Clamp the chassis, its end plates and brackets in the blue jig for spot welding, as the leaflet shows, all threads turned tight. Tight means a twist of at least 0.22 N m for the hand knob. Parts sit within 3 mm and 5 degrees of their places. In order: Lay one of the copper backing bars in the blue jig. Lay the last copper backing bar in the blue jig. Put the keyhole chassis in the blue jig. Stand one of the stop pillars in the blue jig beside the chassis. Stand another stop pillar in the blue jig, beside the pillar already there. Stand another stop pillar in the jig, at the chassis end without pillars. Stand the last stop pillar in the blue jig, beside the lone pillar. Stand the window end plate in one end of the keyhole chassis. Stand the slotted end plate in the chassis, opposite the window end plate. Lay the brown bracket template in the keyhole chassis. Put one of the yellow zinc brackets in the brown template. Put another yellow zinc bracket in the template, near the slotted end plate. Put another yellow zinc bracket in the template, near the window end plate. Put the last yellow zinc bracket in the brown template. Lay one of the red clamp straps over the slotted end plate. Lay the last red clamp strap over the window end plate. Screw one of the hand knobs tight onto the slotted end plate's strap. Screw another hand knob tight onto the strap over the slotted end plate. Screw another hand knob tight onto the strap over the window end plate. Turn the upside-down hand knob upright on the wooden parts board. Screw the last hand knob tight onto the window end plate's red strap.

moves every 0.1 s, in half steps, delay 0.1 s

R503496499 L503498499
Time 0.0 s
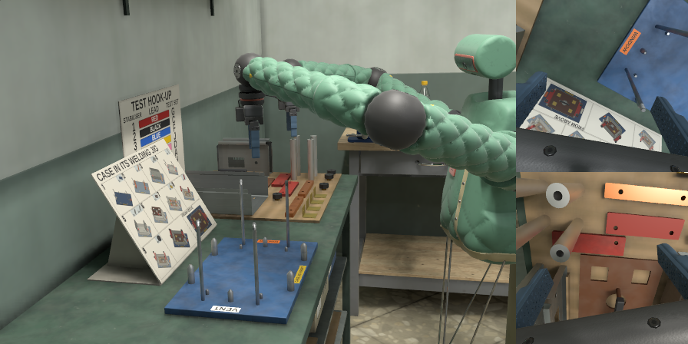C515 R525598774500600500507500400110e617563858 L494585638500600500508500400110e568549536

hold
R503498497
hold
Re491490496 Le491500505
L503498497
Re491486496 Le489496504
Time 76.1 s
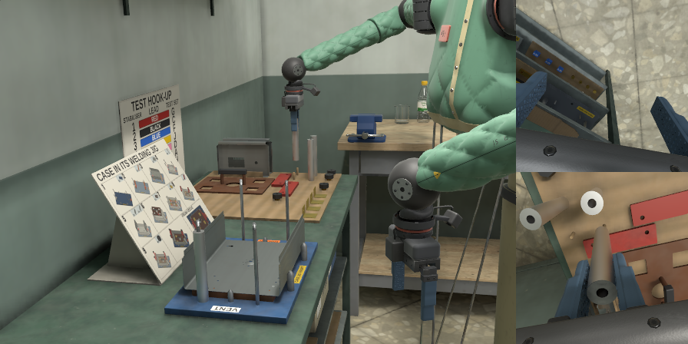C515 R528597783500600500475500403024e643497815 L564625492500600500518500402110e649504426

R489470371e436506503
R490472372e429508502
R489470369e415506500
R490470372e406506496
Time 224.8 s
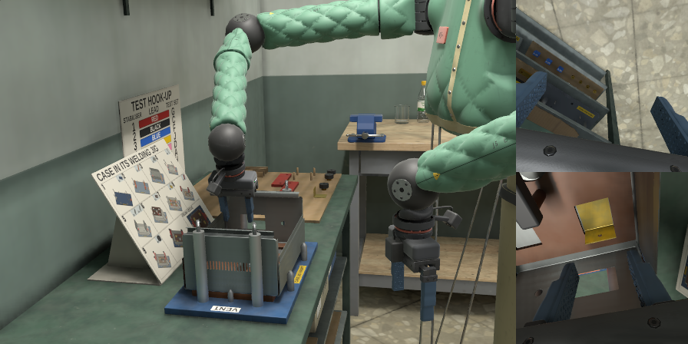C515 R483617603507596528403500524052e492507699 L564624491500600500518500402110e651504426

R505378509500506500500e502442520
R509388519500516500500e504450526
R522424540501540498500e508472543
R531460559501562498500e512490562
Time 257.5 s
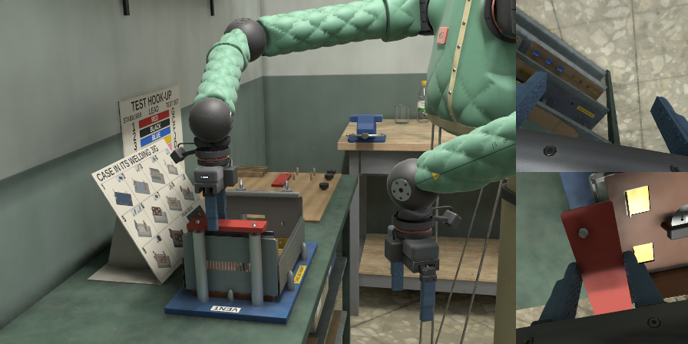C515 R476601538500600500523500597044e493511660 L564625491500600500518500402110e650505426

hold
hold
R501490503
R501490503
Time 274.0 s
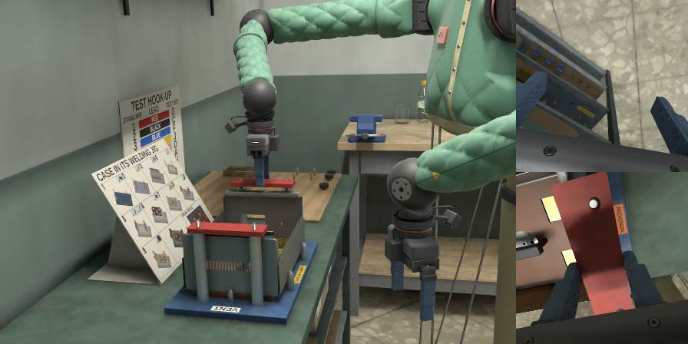C515 R499600613500600500524500597044e501504733 L564624491500600500518500402110e651505426

R503506503
R503506503
R501504503
hold
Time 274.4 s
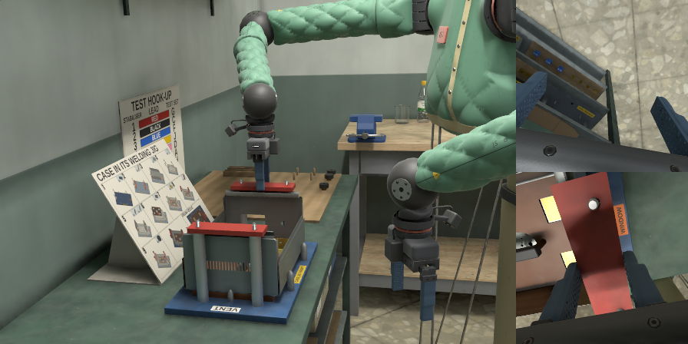C515 R499602613500600500524500597044e501506733 L564624491500600500518500402110e651505426

hold
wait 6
R503498503500500500512
hold
hold
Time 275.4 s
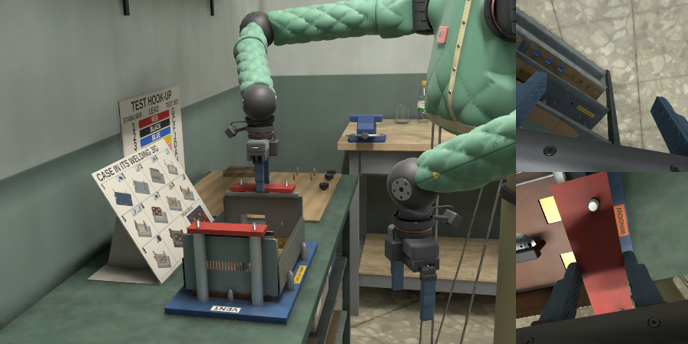C515 R499603613500600500524500597044e501506732 L564624491500600500518500402110e651505426

hold
hold
hold
R503476503
R505458509
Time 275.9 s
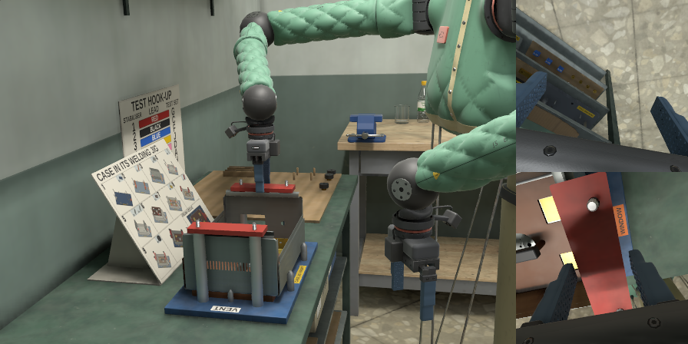C515 R499603613500600500524500597056e501506732 L564624491500600500518500402110e651505426

R511452531499502502500
R521460557500504500500
R532478588500508500500
R539496611500510500497e548494595
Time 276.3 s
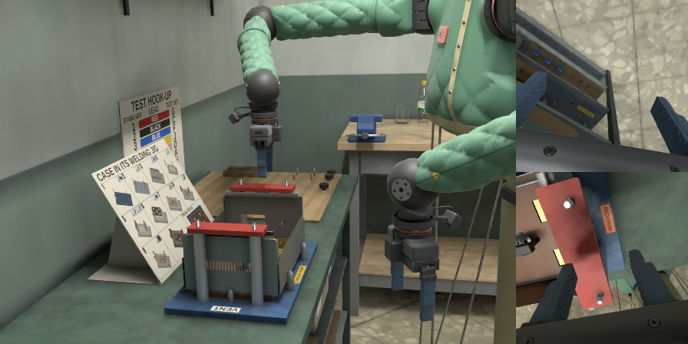C515 R502595621500600500526500597056e504502740 L564624491500600500518500402110e651505426

R543514621500510500500e558504602
R542522619500508500500e564506600
R542528619501510498500
R543530617501510498500
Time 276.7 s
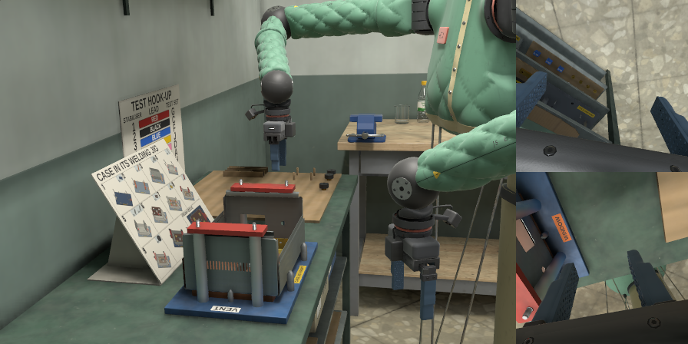C515 R511598645500600499532501595053e518502762 L564624492500600500518500402110e651505426

R543532617500510500500
R542532619500508500500
R543532621502510501497e602504592
R542532619502510501500e602498581
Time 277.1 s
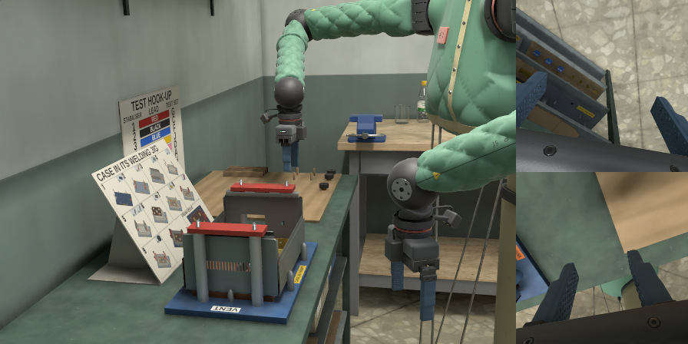C515 R520605669500600499539501592053e539505784 L564624491500600500518500402110e651505426

R543532621500510500500
R543532621500510500500
R543532621500510500500
R542530619500510500500
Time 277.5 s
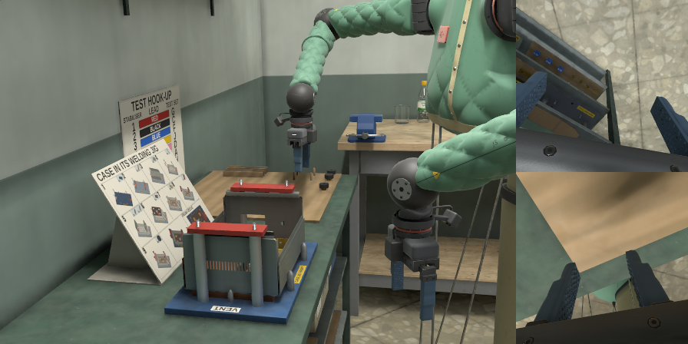C515 R529611691500600499545501589050e565505801 L564624491500600500518500402110e650504426

R543532617501510498500
R542532619502508501497
R542532619502508501500
R543530617500510500500e620488524
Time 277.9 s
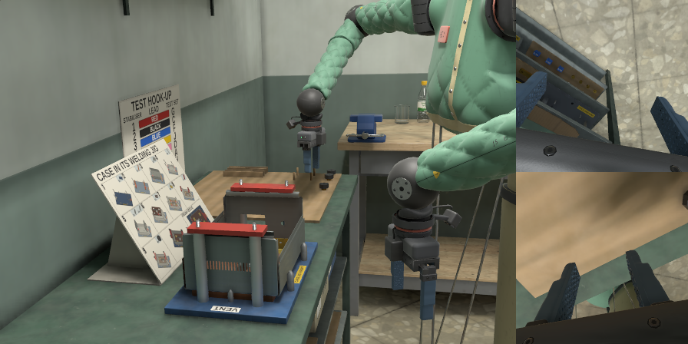C515 R539619719500600500551500586050e594503812 L564624492500600500518500402110e650504426

R542530619500510500500e618488519
R541530612500510500500
R535536596502508501500e559478506
R526542570502506501500e518482503
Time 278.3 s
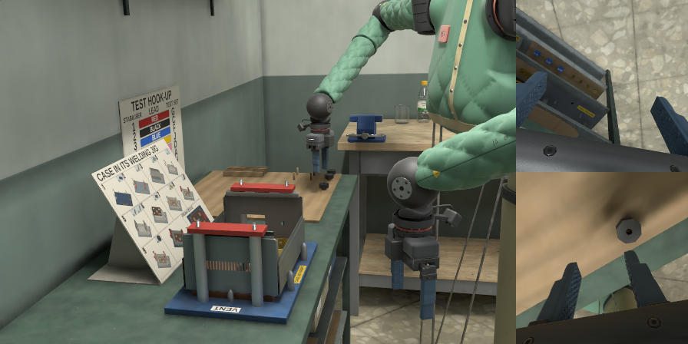C515 R548626743500600499558501582047e620500816 L564624492500600500518500402110e650504426

R513544541
R504540515
R502522501
hold
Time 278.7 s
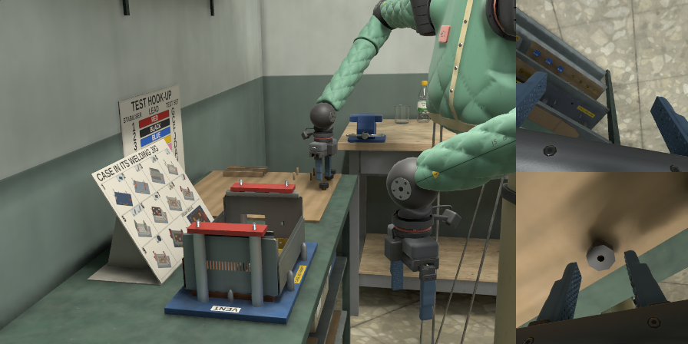C515 R551634750500600500559500581047e620498816 L564624492500600500518500402110e649504426

hold
R504496500
hold
hold
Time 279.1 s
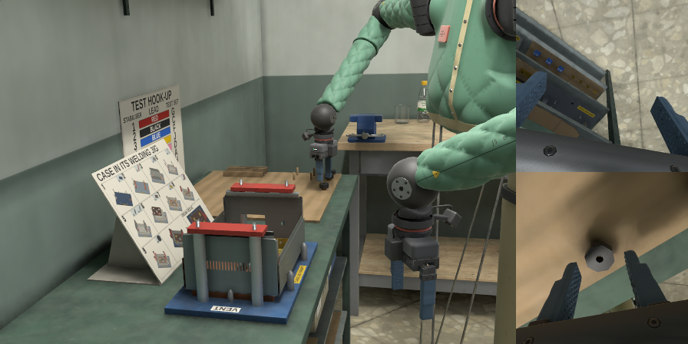C515 R551635750500600500559500581047e620498816 L564624492500600500518500402110e650504426

R499498497
R500498496
R500498496
hold
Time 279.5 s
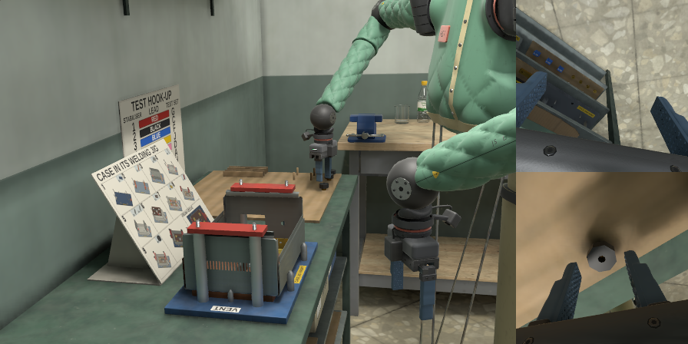C515 R551636749500600500559500581047e619498816 L564624492500600500518500402110e649504426

hold
R504510502500502500500
R502522501e464502497
R500526500
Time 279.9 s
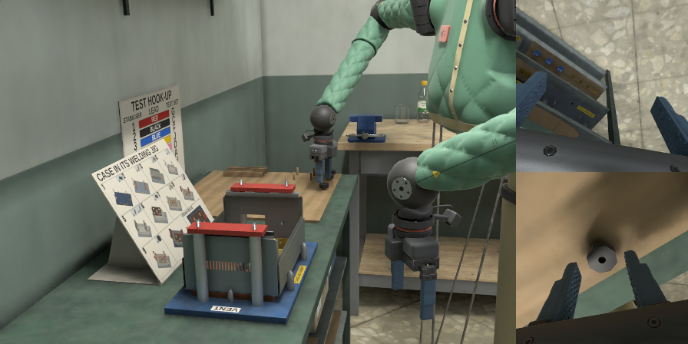C515 R551637749500600500559500580047e618498816 L564624492500600500518500402110e650504426

R500522500
R503520499
R503516499
hold
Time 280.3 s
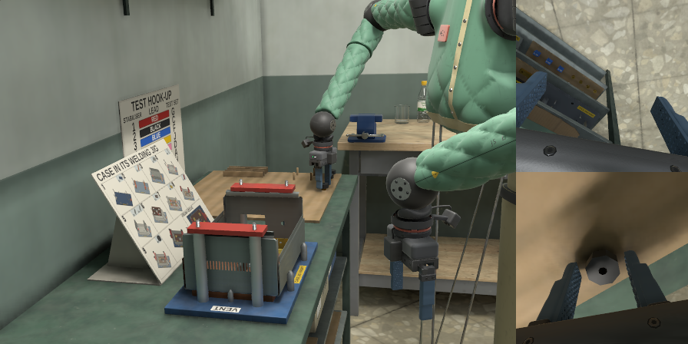C515 R551642749500600500559500580047e612499815 L564624492500600500518500402110e649504426

hold
hold
R502498501500502500460
R502498501500502500460
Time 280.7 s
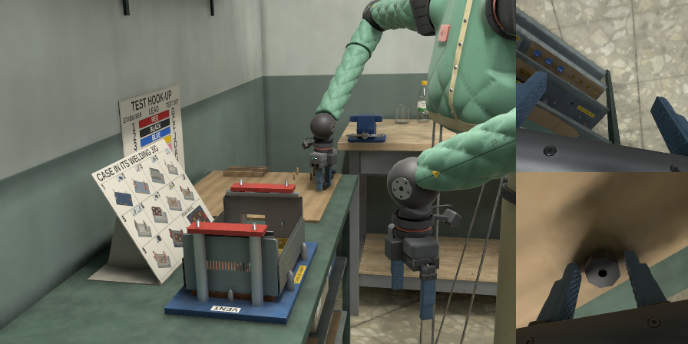C515 R551643749500600500560500580047e611499815 L564624492500600500518500402110e649504426

R503498499500500500460
R503498499500498500490
R503498499500500500490
R502498501500500500490
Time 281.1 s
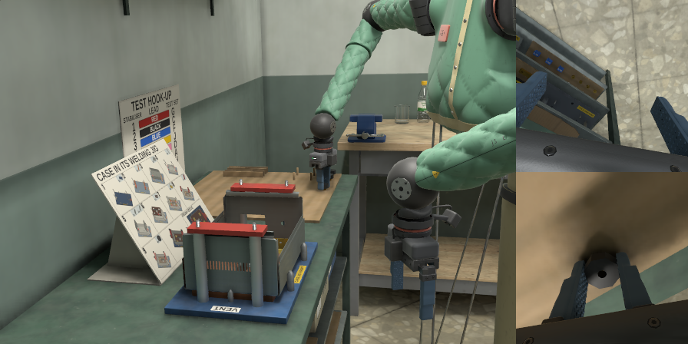C515 R551643749500600500560500580031e611499815 L564624492500600500518500402110e649504426

hold
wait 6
R504498500
hold
hold
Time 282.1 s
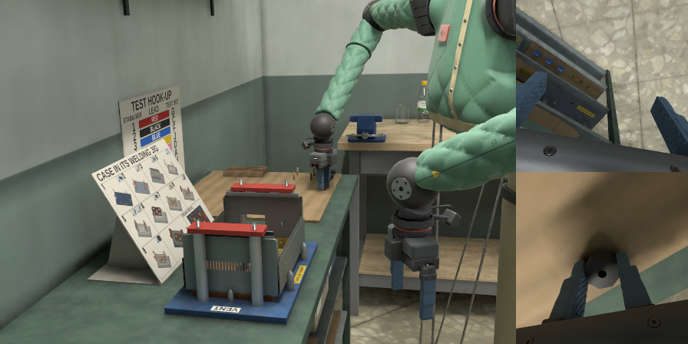C515 R551643749500600500560500580031e611499815 L564624492500600500518500402110e649504426

hold
R501476498
R498456490
R489444465
R479444434
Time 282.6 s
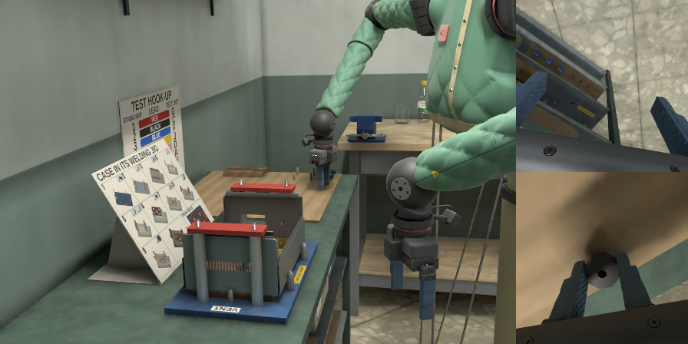C515 R551639749500600500560500580031e614498815 L564624492500600500518500402110e649504426

R464448406
R458456390
R458458381
R457456379
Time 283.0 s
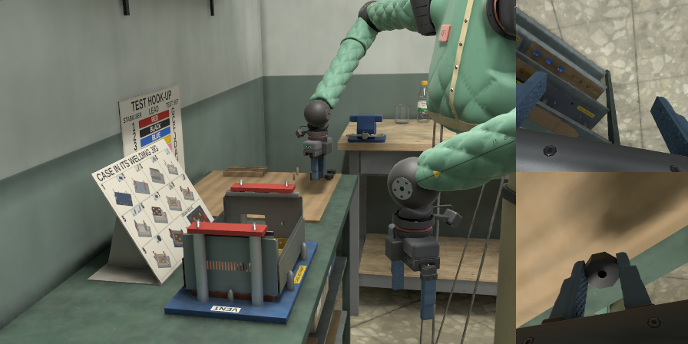C515 R544629732500600500560500580031e604500814 L564624492500600500518500402110e649504426

R458456381
R461458383
R460456380
R460458382e370520437
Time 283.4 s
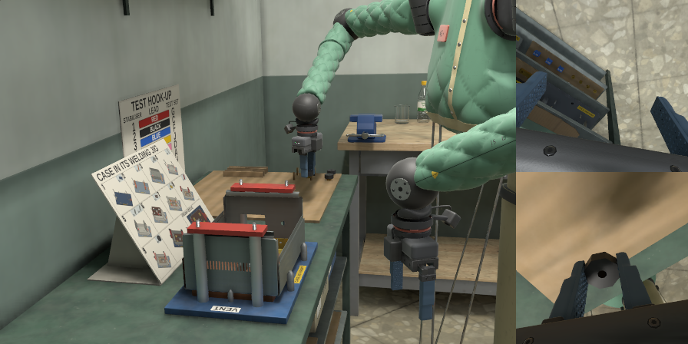C515 R533620706500600500560500580031e580506808 L564624492500600500518500402110e650504426

R458458381
R456456381
R458456381
R458456381e380502409
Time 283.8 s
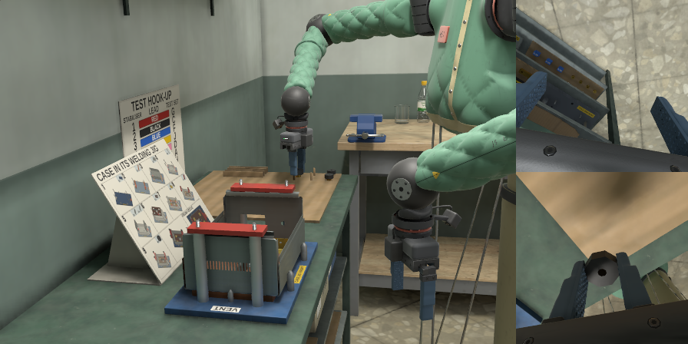C515 R524612682500600500560499580031e555510795 L564624492500600500518500402110e650504426

R458458381
R458458381
R459458384
R458456381e408496390
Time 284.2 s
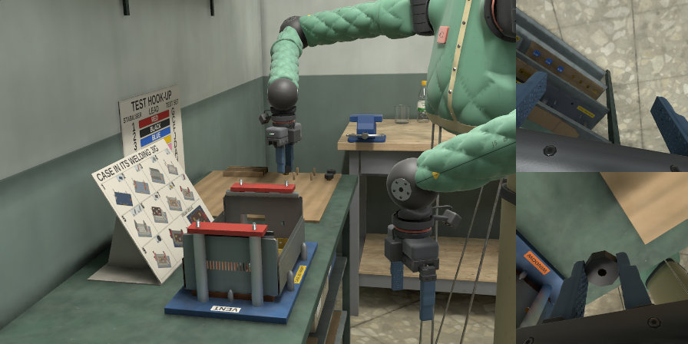C515 R515604660500600501560499580031e531511776 L564624491500600500518500402110e650505426

R458460386e417490390
R457462383e422490388
R457464383e430494385
R456466381e436498381
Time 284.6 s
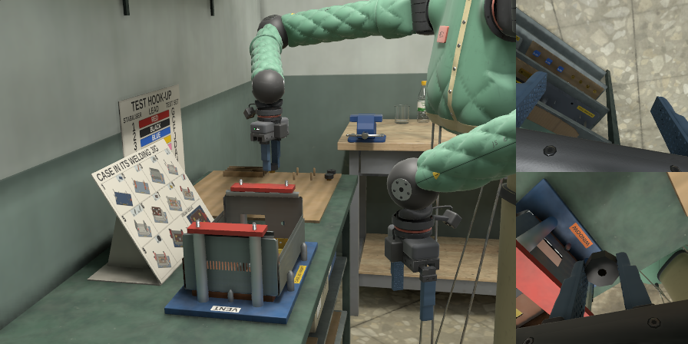C515 R504595632500600500560499580031e513509754 L564624491500600500518500402110e650504426

R456468381e443498379
R456472381e450500378
R458474381e458500381
R456474381497498501500e463498375
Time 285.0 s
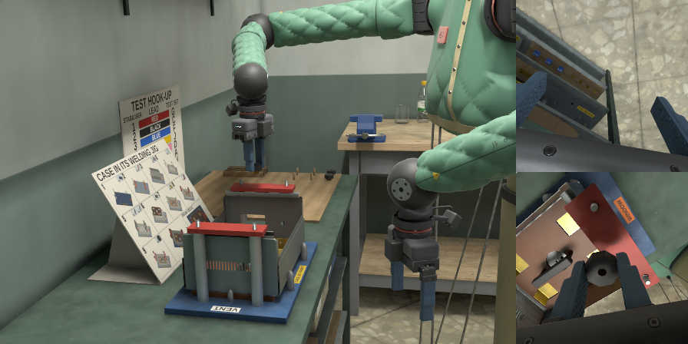C515 R493589607501600501560499580031e500508730 L564624491500600500518500402110e651505426

R457474379
R457474379
R457474383
R456476381e486496365
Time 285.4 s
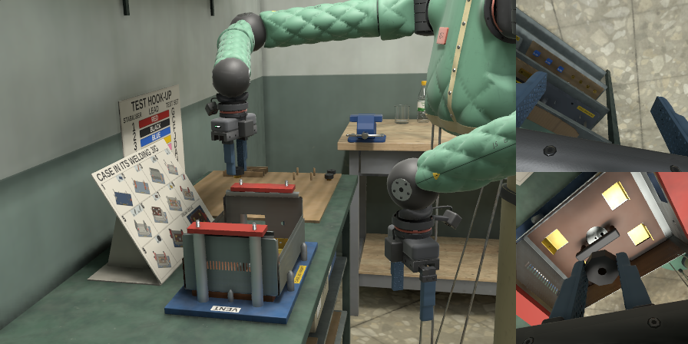C515 R483584581501600500559500581031e493507706 L564624491500600500518500402110e651505426

R454474380
R456474381
R460476387
R462482401
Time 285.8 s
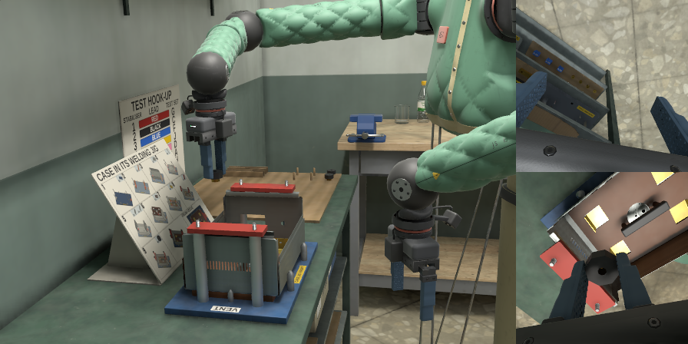C515 R474580559501600500559499581031e491505680 L564624491500600500518500402110e651505426

R471504426e513512405
R483528458
R493540486
R499540502
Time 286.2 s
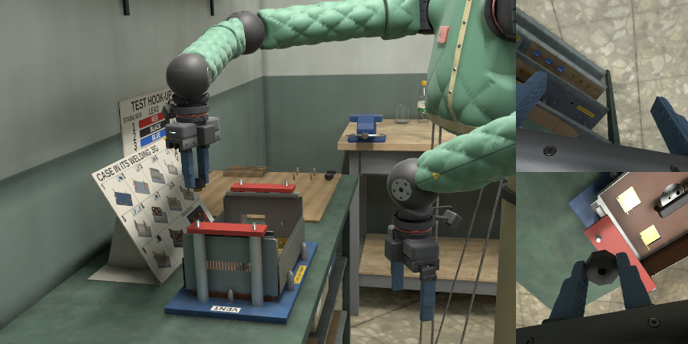C515 R466581539501600500559500581031e492507663 L564624491500600500518500402110e650504426

R499524506
hold
R502498501
hold
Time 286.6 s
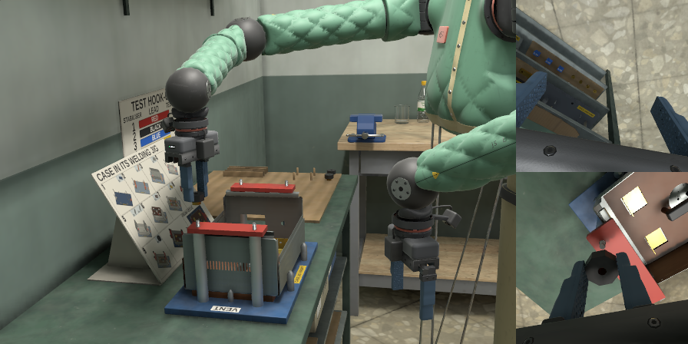C515 R466586538500600499559500581031e493510662 L564624492500600500518500402110e650504426

R504500502
R502514505501500503500
R499530506
R499536506501500503500
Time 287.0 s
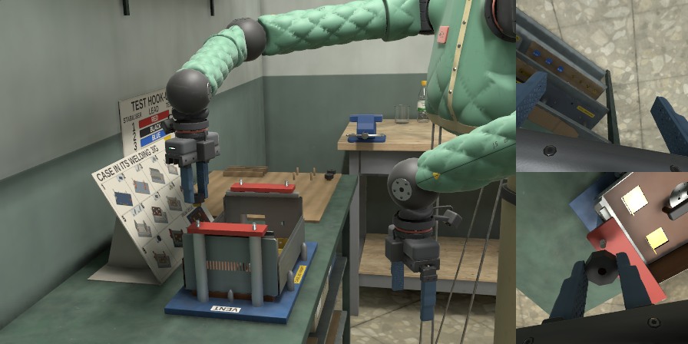C515 R466588538500600500559500581031e493511661 L564624491500600500518500402110e651504426

R500532504501500503500e507520475
R501524503e506514472
R502516501
R503512503
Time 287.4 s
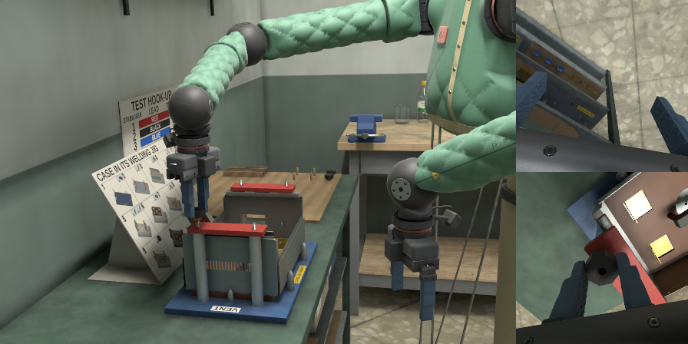C515 R465595539498600501559500581031e493514660 L564624491500600500518500402110e651505426

R503514503
R501510503
hold
hold
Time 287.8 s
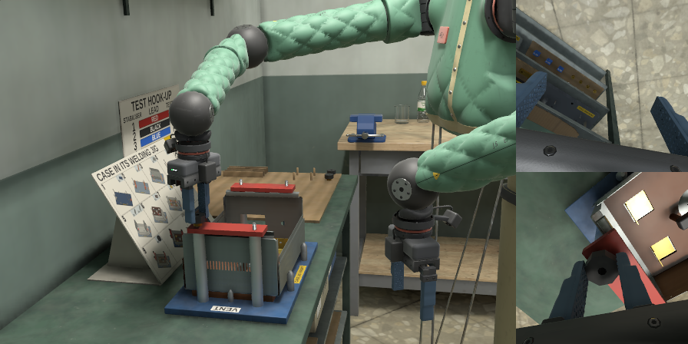C515 R465598539498600501559500581031e493515660 L564624491500600500518500402110e650505426

hold
R502498501500546500500
R502498501500590500500e506514476
R502498501500608500500
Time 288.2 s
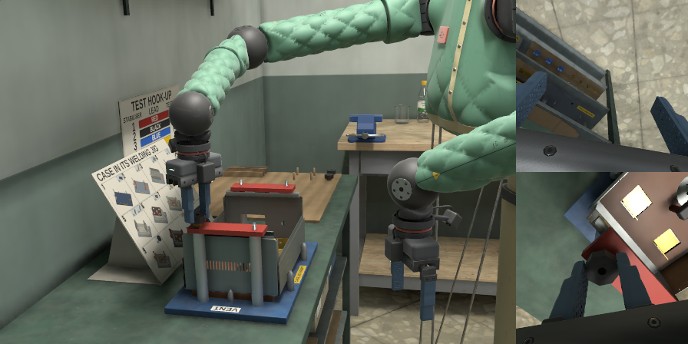C515 R465598539499600501575500566031e493516660 L564624491500600500518500402110e650505426

R502498501500610500500
R502498501500614500500e507518483
R502498501500612500500
R502498501500612500500e506516481
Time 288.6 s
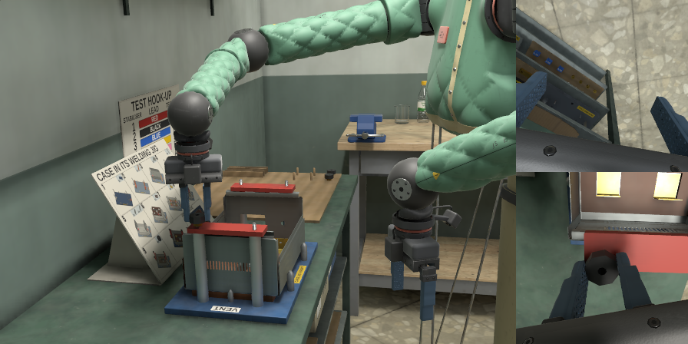C515 R466598539500600502600500493031e494518660 L564624491500600500518500402110e650505426

R502498501500614500500
R502498501500612500500e506520481
R502498501500612500500
R502498501500612500500e506516485
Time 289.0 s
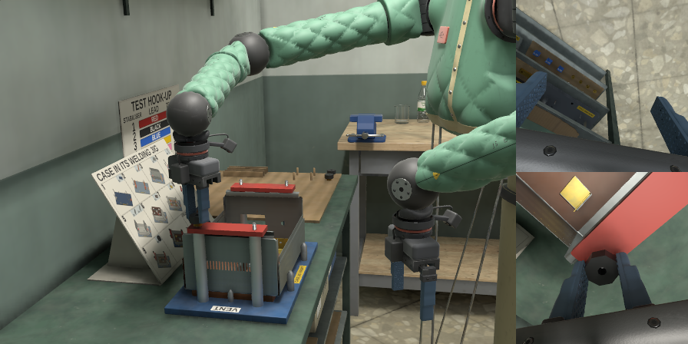C515 R466598539501600501564500423031e494520660 L564624491500600500518500402110e650505426

R502498501500614500500
R502498501500614500500e506518485
R502498501500612500500
R502498501500614500500e506520485
